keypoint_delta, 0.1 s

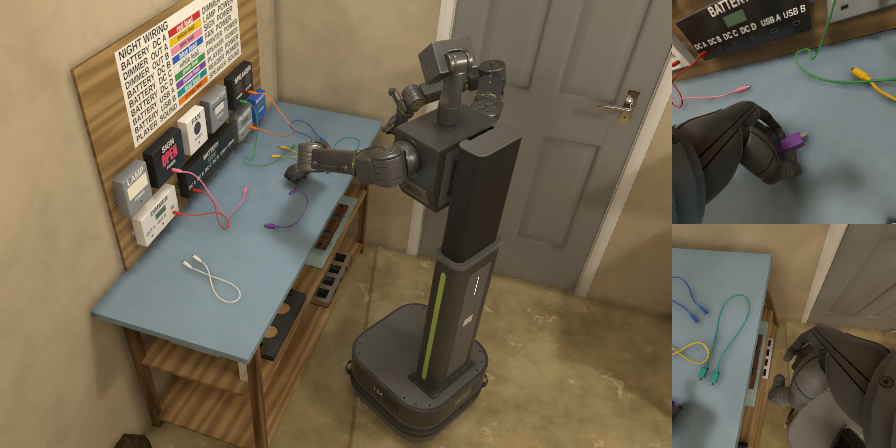R 214 1176 1958, -69 71 -16, 44 58 68, 12, tips 14 22 91, 14 57 92, 5 36 62, -8 34 55, -18 33 50. L -118 1358 1905, -5 93 37, 98 -2 19, 11, tips 17 -22 91, 15 -54 92, 5 -37 53, -8 -36 47, -18 -35 43. Base. Camera 2120, 2 64 77, 100 -3 0

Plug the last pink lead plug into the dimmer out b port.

R500500500498497497502503503t500500500i500500500m500500499r500500500l500500499 L500500500510500502490500498t498506500i499492499m500500505r500501505l500501503
